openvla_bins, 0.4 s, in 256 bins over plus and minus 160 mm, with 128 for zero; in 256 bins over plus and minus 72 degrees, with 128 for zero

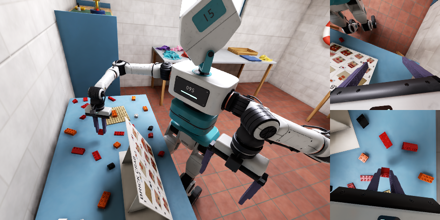R -382 123 945, -13 81 57, -99 -14 -2, 30. L 182 237 509, -12 81 58, 73 47 -49, 128. Base. Camera 1533, 12 -81 -58

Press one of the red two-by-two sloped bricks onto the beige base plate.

118 80 194 133 95 104 0 128 128 128 128 128 128 255 128 128 128
